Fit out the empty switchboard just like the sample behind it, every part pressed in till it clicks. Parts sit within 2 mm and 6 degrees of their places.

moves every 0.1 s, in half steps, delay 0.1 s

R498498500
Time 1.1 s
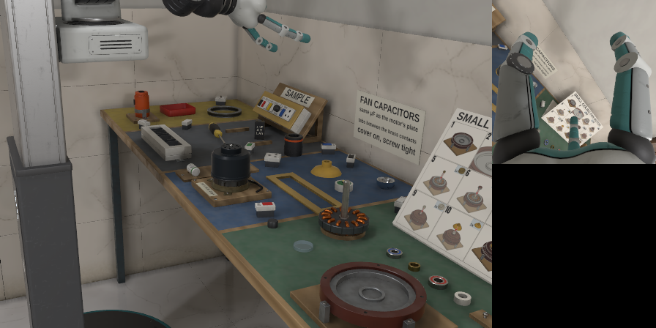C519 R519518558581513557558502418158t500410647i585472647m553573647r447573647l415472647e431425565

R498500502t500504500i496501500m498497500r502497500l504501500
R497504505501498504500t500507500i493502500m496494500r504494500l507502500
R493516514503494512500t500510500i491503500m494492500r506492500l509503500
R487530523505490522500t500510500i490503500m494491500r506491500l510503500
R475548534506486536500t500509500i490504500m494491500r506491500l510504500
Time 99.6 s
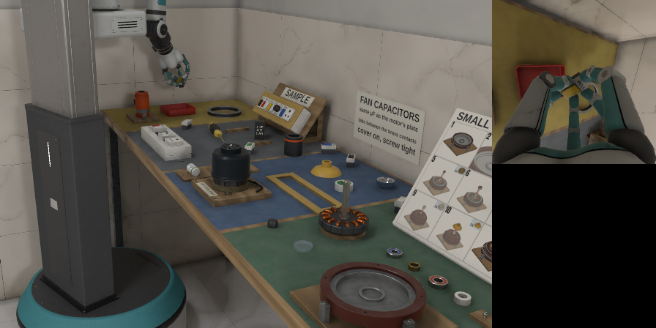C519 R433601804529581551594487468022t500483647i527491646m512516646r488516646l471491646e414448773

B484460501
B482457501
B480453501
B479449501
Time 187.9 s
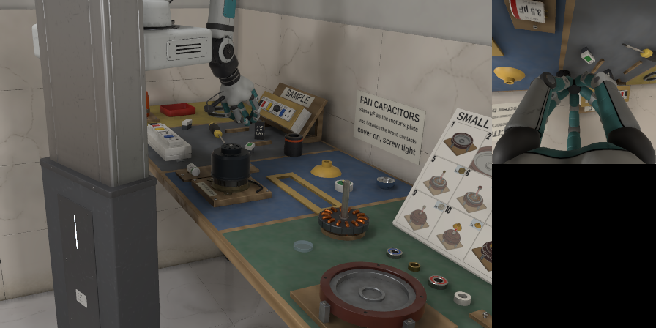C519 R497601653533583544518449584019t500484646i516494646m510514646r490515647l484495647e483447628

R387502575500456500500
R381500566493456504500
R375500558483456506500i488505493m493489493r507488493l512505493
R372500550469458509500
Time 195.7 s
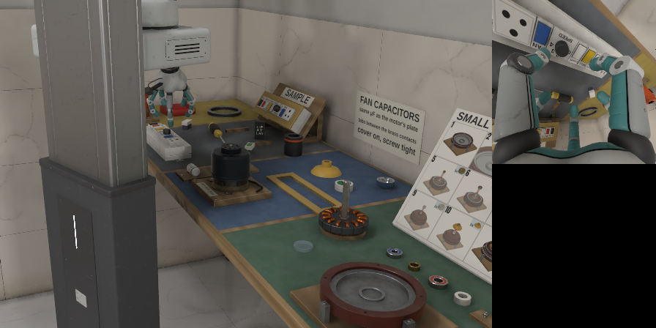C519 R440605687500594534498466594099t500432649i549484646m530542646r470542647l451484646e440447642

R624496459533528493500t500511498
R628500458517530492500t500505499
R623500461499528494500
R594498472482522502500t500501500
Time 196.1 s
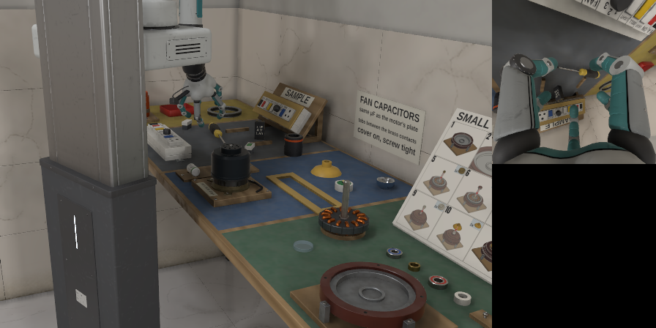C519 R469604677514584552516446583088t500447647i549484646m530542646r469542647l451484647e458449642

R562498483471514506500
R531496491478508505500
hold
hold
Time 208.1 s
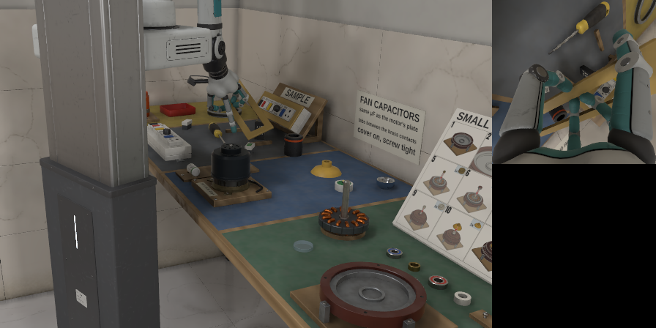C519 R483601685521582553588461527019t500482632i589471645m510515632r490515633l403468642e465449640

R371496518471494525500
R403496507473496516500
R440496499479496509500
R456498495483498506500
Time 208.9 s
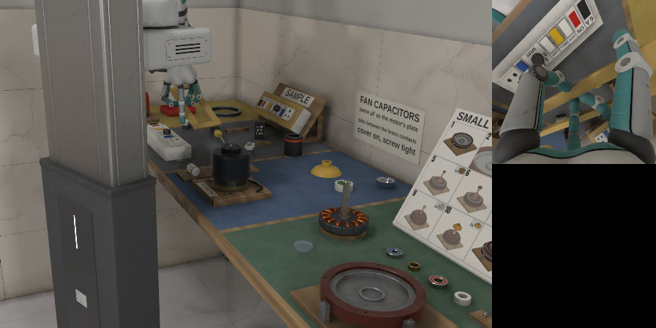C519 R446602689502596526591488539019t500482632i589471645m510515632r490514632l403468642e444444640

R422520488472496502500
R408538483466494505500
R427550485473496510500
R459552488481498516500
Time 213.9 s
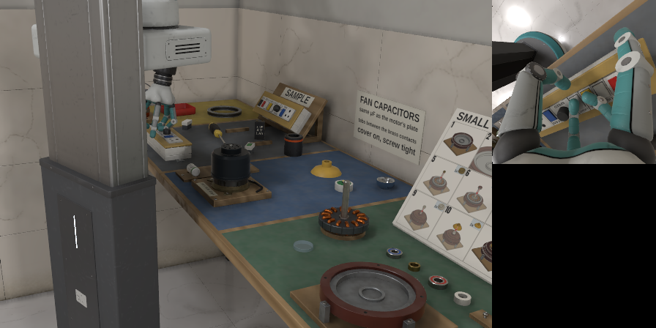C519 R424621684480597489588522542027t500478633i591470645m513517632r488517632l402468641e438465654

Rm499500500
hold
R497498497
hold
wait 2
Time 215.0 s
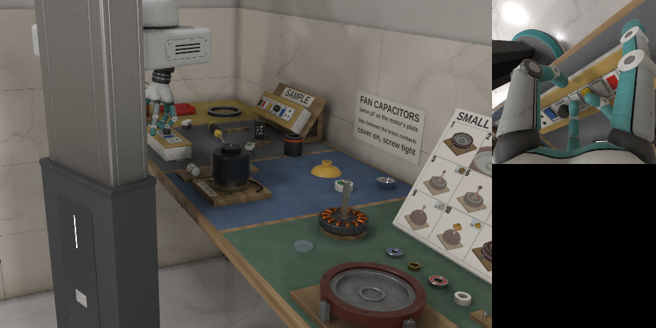C519 R424619684484598491589518542041t500471633i601467639m516523633r483523633l398467638e437463653

R519486494509500486500i509497493l492497493
R525492493507500486500l493498494
R529496494507500486500i503499497l494498495
R529500492506500489500l496499496
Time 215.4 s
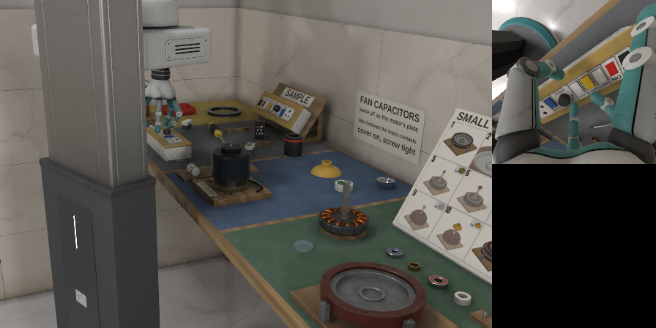C519 R429617684494600497590506543059t500463640i611464631m522530639r478530639l391465632e435459651

R525500493504500491500r500501500l498499498
R517502494503500495500t500499500
R509508496
R505512497
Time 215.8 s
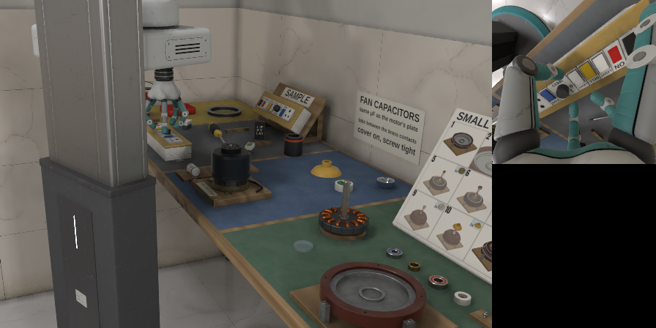C519 R434617683500600500590501543059t500463640i612463630m522530639r478531639l387463629e436458650

R502514498
R499514496
R499514496
R502514498
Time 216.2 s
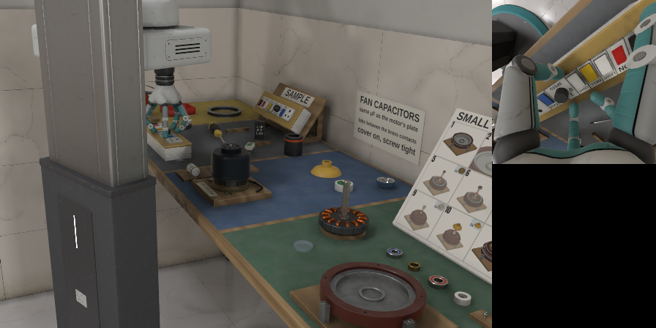C519 R434621683500600500590501543060t500462640i612463630m522530639r478531639l387463629e436461652

R502514498
R500520498
R500524498r500500501
R502524498m501500502
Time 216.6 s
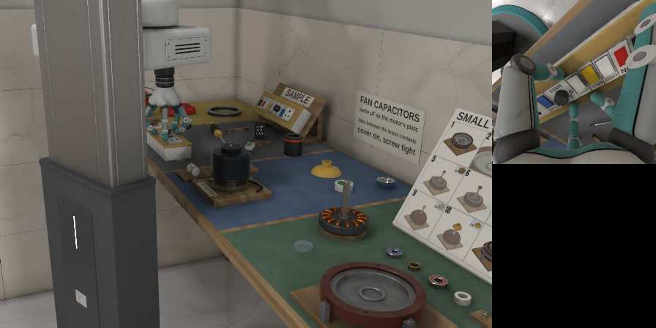C519 R434622683499600500590501543060t500462638i612463630m522531638r477531638l387463629e436462653

R502524498t500500502r500500502
hold
Rt500500503r501500503
Rm501501503
hold
Rt500501503r501500503
R502522498m501501503
R502514498m502502504r500500504
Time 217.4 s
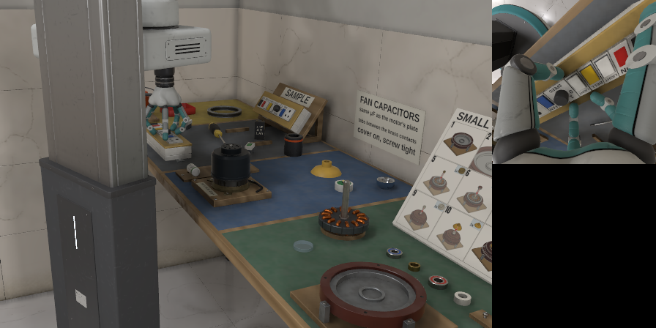C519 R434622683499600500590501543060t500462639i612463630m522531639r477531639l387463629e436463653

R502494498t500498506m505505508r498504508
R502468498502500500500t500496507m506507509r496505509
R502432498508500500500t500496505m506507508r496506508
R501402496514500499500t500497501m501501501r499501501
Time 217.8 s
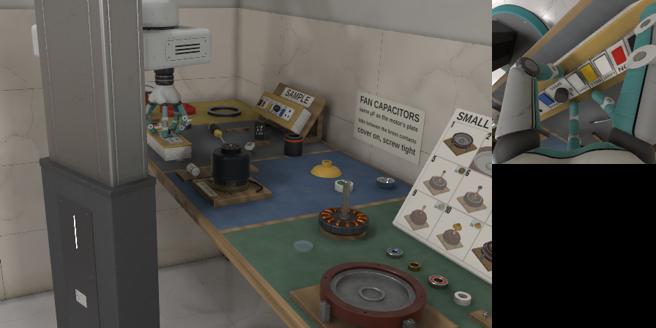C519 R434621683500600500590500543064t500461643i612463630m524533644r477533644l387463629e436459651

R501386496525500501500m498498498r501499498
R499384496533500503500m497497497r501498497
R499390496542500503500
R500400498547500502500r500500499
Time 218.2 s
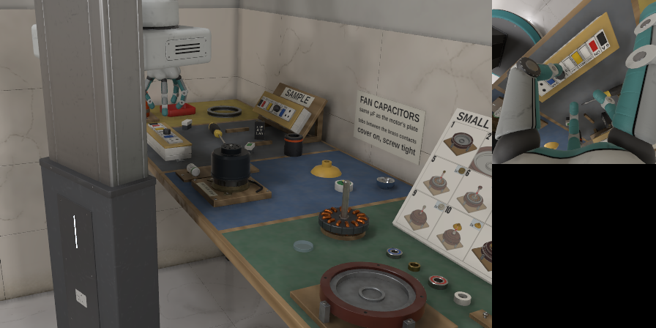C519 R434596683499598518590493542070t500457646i612463630m526535647r475535647l387463629e437439635

R502422498546500502500m500500499
R502444498542500503500
R502470500531500502500
R502488500518500500500
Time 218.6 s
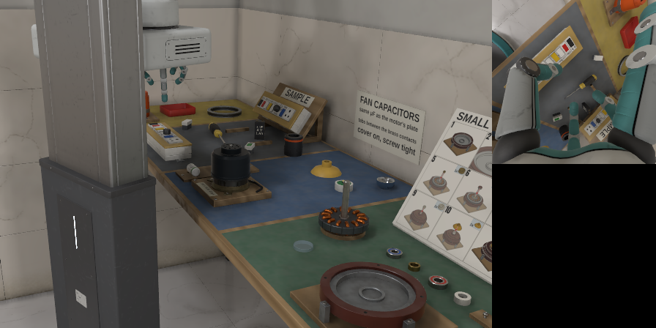C519 R434578684497587550591481538069t500457646i612463629m525535645r475534646l387463629e438427619

R500496500508500500500
hold
hold
hold
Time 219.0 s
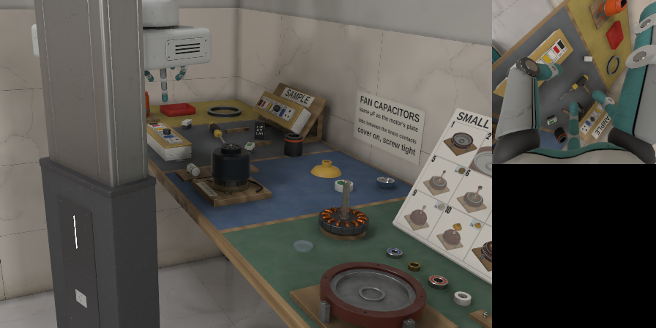C519 R434576684497582557591478536069t500457646i612463629m525535645r475535646l387463629e438427619

hold
hold
hold
hold
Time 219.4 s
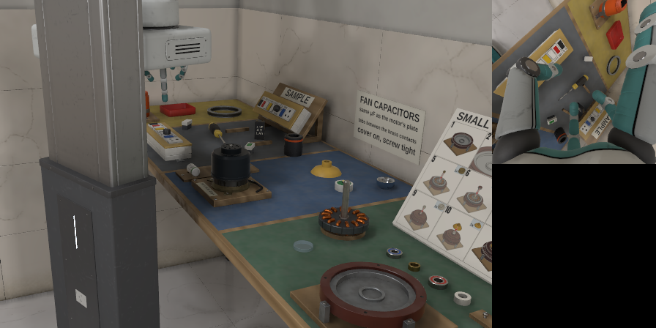C519 R434576684497582557591478536069t500457646i612463629m525535645r475535646l387463629e438427619

R502498498
hold
hold
hold
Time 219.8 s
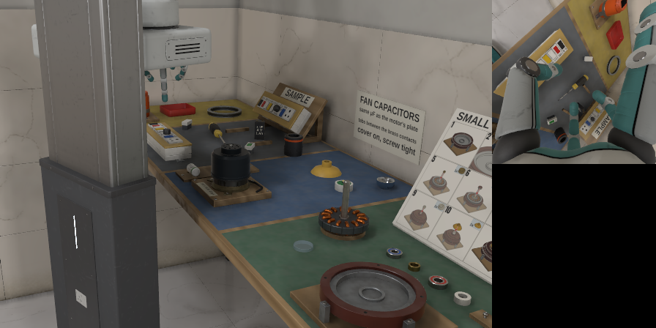C519 R434576684497582557591478536069t500457646i612463629m525535645r475535646l387463629e438427619

done
